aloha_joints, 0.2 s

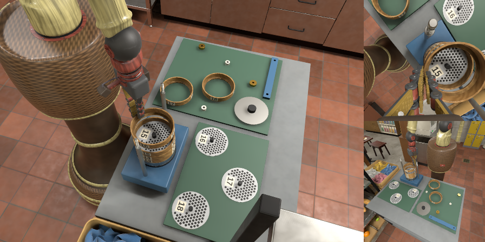R joints 54 15 23 123 1 18 -86, 268 -329 215, 0 0 -100, 52 -85 0, 2. Torso joints 427. Base. Camera 329 -854 959, 7 54 -84, 99 -14 0
[0.950, 0.267, 0.406, 2.147, 0.014, 0.315, -1.509, 0.01, 0.427, 0.000, 0.000, 0.000]

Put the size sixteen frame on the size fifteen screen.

[0.950, 0.285, 0.417, 2.139, 0.015, 0.294, -1.509, 0.00, 0.427, 0.000, 0.000, 0.000]
